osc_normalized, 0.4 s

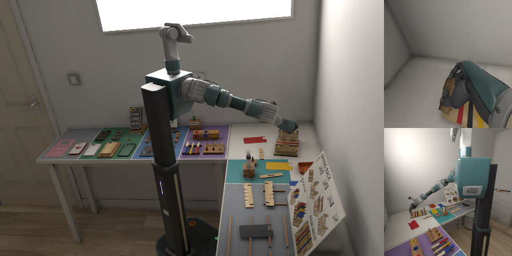R 644 -318 71, 51 25 -82, 45 -89 1, 19, tips 17 23 107, 17 69 108, 7 45 63, -10 43 56, -22 42 50. Base. Camera -1025 -1275 1115, 60 66 -46, 70 -71 -11

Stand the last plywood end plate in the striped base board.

[0.002, 0.005, -0.044, 0.011, -0.018, -0.001, 0.91, 0.000, 0.000, 0.000, 0.000, 0.000, 0.000, 0.000, 0.000, 0.000, 0.000, 0.000, 0.000, 0.000, 0.000, 0.000, 0.000, 0.000, 0.000]
